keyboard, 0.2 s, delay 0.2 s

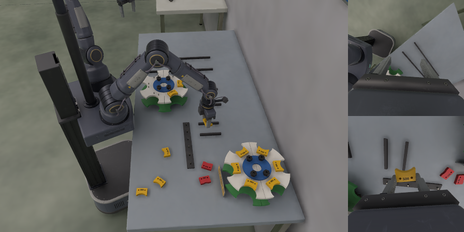R 157 1092 951, 0 100 -1, 27 -1 -96, 50. L -292 814 1606, 0 100 0, 65 0 76, 81. Base. Camera 2036, -1 74 67, 100 1 0

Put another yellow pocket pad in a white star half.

R> a25 r13 w50 q6 x12
